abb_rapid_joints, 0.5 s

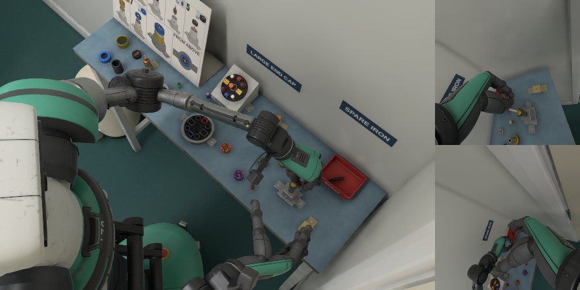R joints 17 13 -20 139 22 -82 110, 436 -10 378, 34 92 -22, 80 -40 -44, 96, tips 15 -12 123, 21 106 124, 4 106 125, -13 107 122, -28 104 102. L joints 33 35 -36 102 41 -66 9, 532 127 159, 7 -3 -100, -87 48 -8, 0, tips 16 -41 124, 24 -53 125, 6 -56 125, -10 -41 57, -22 -41 52. Torso joints 389. Base. Camera 320 -202 1166, 2 41 -91, 99 -11 -3
T_ROB_R: MoveAbsJ [17.0,13.3,-20.0,139.0,22.5,-82.5,110.4], vmax, fine, tool0;
T_ROB_R: g_MoveTo 96.0;
T_ROB_R: Set_thumb [14.9,-12.0,123.1];
T_ROB_R: Set_index [21.1,105.7,124.2];
T_ROB_R: Set_middle [3.9,106.3,125.3];
T_ROB_R: Set_ring [-12.5,106.7,121.6];
T_ROB_R: Set_little [-28.1,104.4,102.2];
T_ROB_L: MoveAbsJ [33.5,35.0,-35.6,102.0,40.9,-66.5,9.3], vmax, fine, tool0;
T_ROB_L: g_MoveTo 0.0;
T_ROB_L: Set_thumb [15.9,-40.9,123.9];
T_ROB_L: Set_index [23.8,-52.8,125.0];
T_ROB_L: Set_middle [6.2,-55.7,125.3];
T_ROB_L: Set_ring [-9.6,-41.4,57.1];
T_ROB_L: Set_little [-21.7,-41.1,51.7];
Set_torso [389.3];
Set_base [0.0,0.0,0.0];

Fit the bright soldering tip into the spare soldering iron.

T_ROB_L: MoveAbsJ [33.4,38.5,-32.7,104.9,44.5,-68.7,8.7], vmax, fine, tool0;
T_ROB_L: Set_thumb [14.8,-45.9,123.0];
T_ROB_L: Set_index [22.8,-51.7,125.0];
T_ROB_L: Set_middle [5.8,-50.1,122.5];
T_ROB_L: Set_ring [-10.6,-42.4,56.2];
T_ROB_L: Set_little [-21.5,-41.2,51.5];
Set_base [0.1,0.0,0.0];
